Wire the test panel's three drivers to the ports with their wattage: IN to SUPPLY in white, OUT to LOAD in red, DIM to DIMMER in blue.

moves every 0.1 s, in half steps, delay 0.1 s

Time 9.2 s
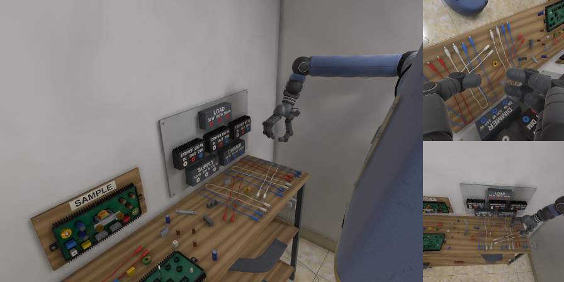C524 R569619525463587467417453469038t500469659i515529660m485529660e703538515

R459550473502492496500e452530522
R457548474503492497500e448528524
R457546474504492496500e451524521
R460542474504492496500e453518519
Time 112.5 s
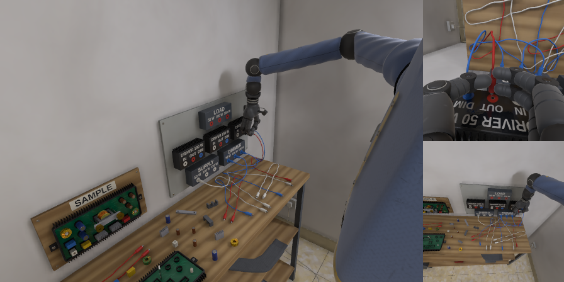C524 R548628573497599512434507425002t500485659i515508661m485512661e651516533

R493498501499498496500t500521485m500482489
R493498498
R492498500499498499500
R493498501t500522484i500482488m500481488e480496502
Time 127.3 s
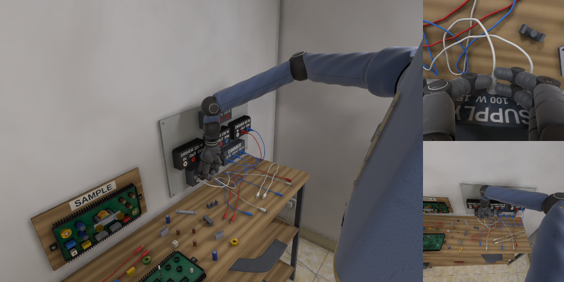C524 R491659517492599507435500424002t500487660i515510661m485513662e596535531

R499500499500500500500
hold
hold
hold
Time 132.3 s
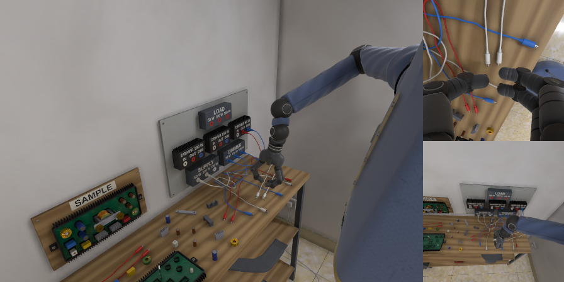C524 R554660498479598503585520451014t500481658i515517660m485517660e662531532

R505522509
R508534512
R509540516500500500500
R511550517
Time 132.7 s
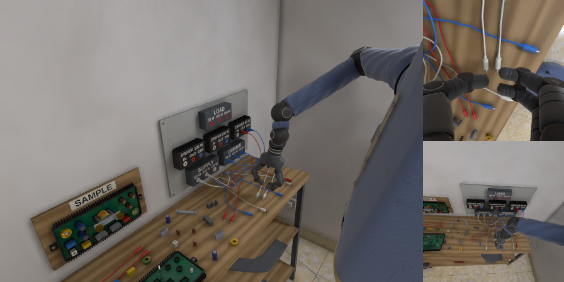C524 R555666500480598503585519451014t500481658i515517660m485517660e663533531

R508554514
R505550509500500500500e494518500
R503540503e493512501
R501528499
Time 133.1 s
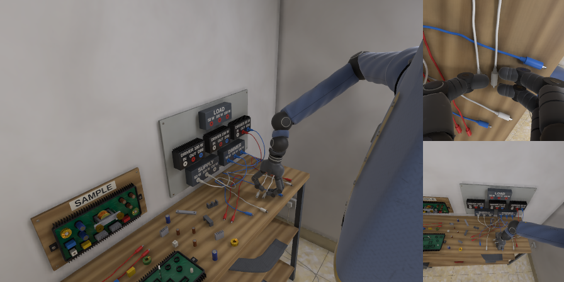C524 R556678504480598503585519451014t500481658i515517660m485517660e662537531

R501518499
R500506497
R500500497
R500500497
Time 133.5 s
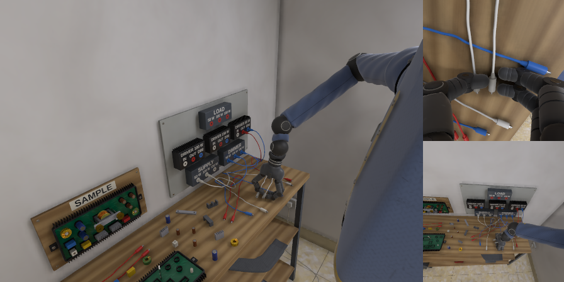C524 R556681504480598503585519451013t500481658i515516659m485517660e661539531

hold
hold
Rt500504500i500497501m500496500
Rt500505500i500496501m500495500
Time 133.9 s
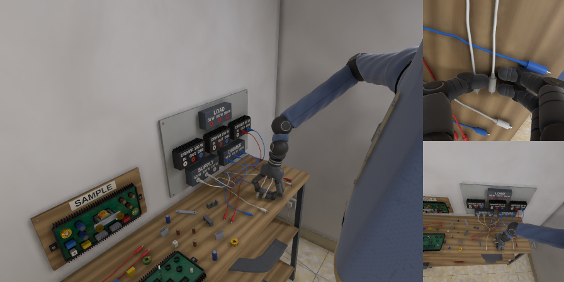C524 R556681504480598503585519451013t500481658i515516659m485517660e661539531

Rt500505500m500495500
Rt500504500i500496501m500495500
Rt500498500i500496501m500500499
Ri500496501m500501500
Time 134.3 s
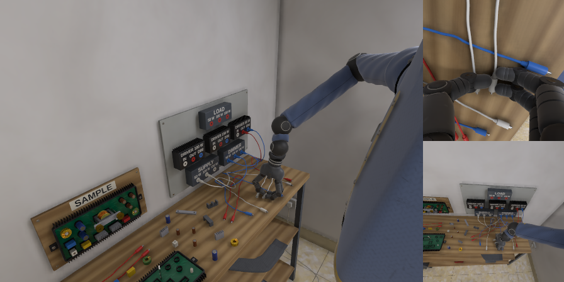C524 R556681504480598503585519451004t500486659i515512660m485513661e661539532

Rt500503498i500498499m500496498
Rm500496499
R500496497
R500488497
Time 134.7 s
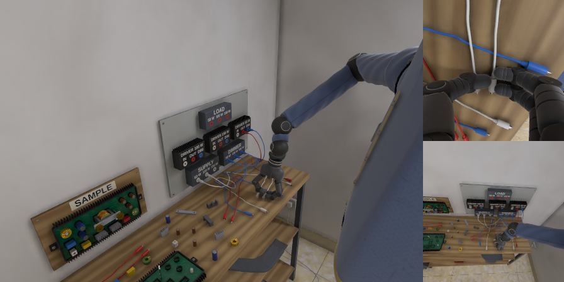C524 R556681504480598503585519451004t500485658i515510659m485513660e661539531

R499474499t500504498m500496498
R496458498500504500500t500505498i500498499m500495498
R490444498499512499500
R480434502499526499500
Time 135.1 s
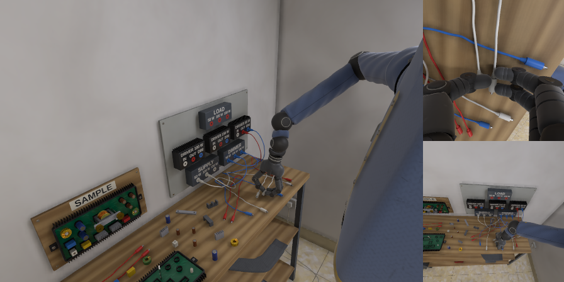C524 R556675504480598503584519449004t500485659i515510660m485513661e662538531

R472430505497538497500t500506497i500496498m500494497e474470508
R460430507494552497500
R449432509493564495500t500507496m500493497
R443442509493570495500
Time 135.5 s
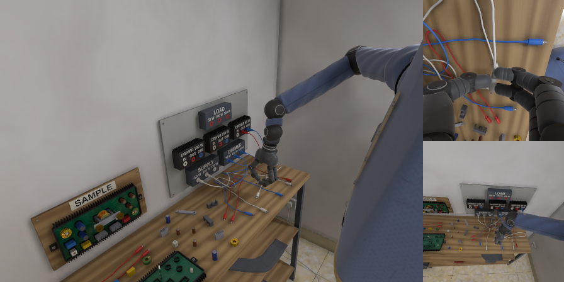C524 R549661506483598506564516424004t500486659i515510660m485513661e657532533

R439454510493572495500t500508495i500495497m500492496e420482511
R437466512493572498500e425484510
R436474513493574501500t500509495i500494497m500491496e430492504
R436484513493574501500e433502505
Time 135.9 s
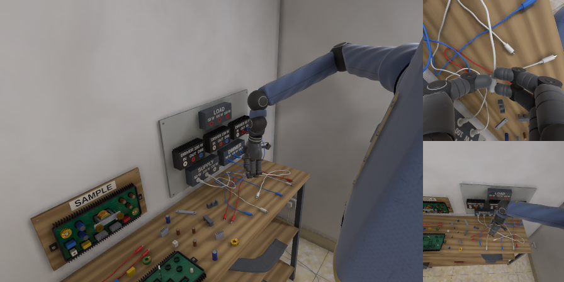C524 R536653509489599507516509402003t500486659i515510660m485513661e642528535

R434492517493574501500t500510494i500493496m500490495e435508503
R433502522493572504500e439514499
R432508527494568505500t500511493m500489494e443514498
R437512532496560504500
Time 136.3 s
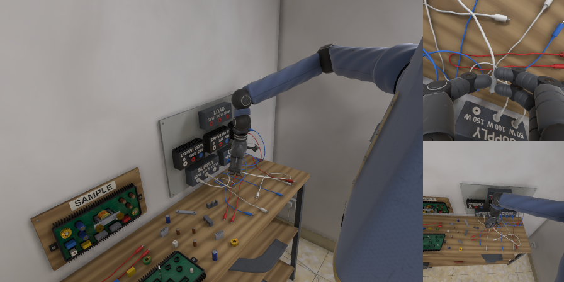C524 R520653515491599507456503410003t500486659i515510660m485513661e624529535

R444516530497548506500t500512493i500492495
R454518529498532504500
R461514528500516503500t500513492i500491495m500488494
R468510521501506501500
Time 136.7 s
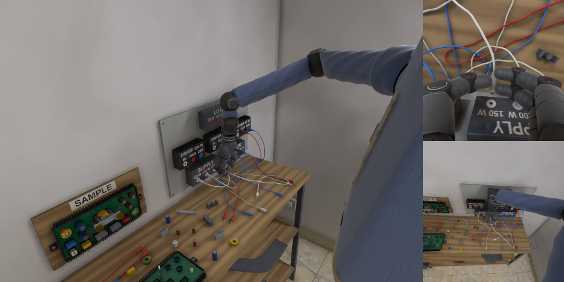C524 R510657521492599507435500424003t500486659i515510660m485513661e616532534

R478506515t500514491i500490494m500487493
R490500507
Rt500515490m500486492
hold
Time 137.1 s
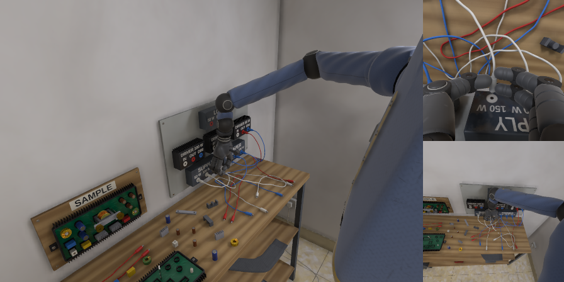C524 R506658524492599507434500425003t500486659i515510660m485513661e612534534

Rt500516490i500489493m500485492
hold
R497498500
R496498501t500517489i500487493m500484491
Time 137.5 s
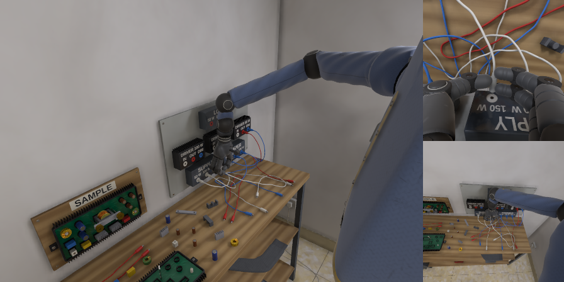C524 R506658525491599508434500425003t500486659i515510660m485513661e612534534

R496498501
R494498503500498500500t500518488i500486492m500483491
R494498503
R494498503t500519487i500486491m500482490
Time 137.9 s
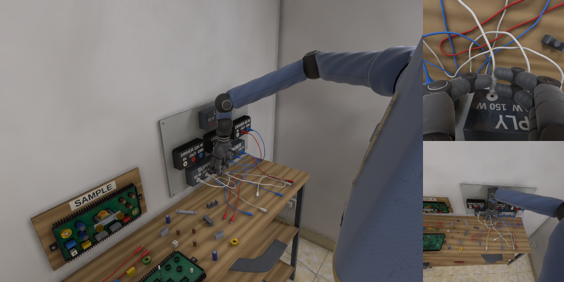C524 R505659526491599507435500424002t500486659i515510660m485513661e611534534

R494498503
R494496503t500520486i500485490m500481489
R493496504
R491496505
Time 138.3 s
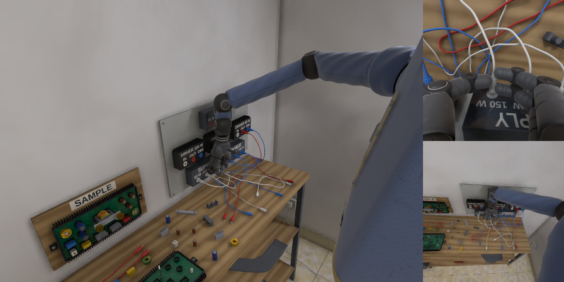C524 R503659527491599507435500424002t500486659i515510660m485513661e610534534

R491494505t500521485i500484490m500480489
R490492507e487494498
R486492508t500522484i500483489m500479488
R483492511
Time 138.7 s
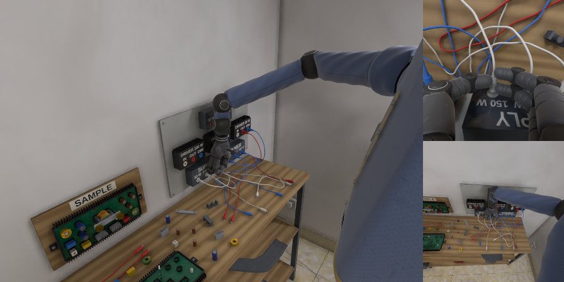C524 R502659528492599507435500424002t500487660i515510661m485513662e608533533

R483492511t500523483i500482488m500478486
R483492511
R483492511
R481492512
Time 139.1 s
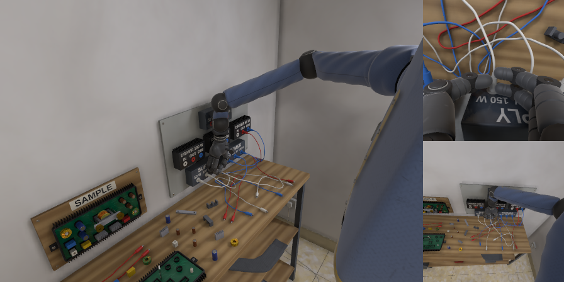C524 R501659529492599507435500424002t500487660i515510661m485513662e607534533

R480492513
R499498499500500500500
hold
hold
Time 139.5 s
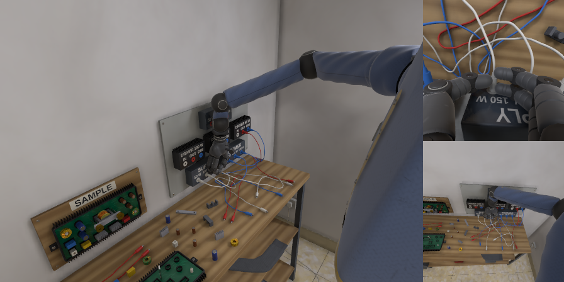C524 R501659529492600506435500424002t500487660i515510661m485513662e607534533

hold
hold
hold
R500496497
hold
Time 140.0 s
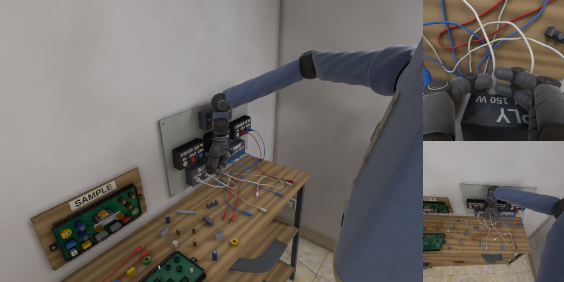C524 R501659529492599507435500424002t500487660i515510661m485513662e607534533

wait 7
Rt500522484i500482489m500479487
Rt500515489i500490493m500486491
Rt500503496i500501497m500497496
Rt500495499i500507499m500504498
Rt500494499i500508500
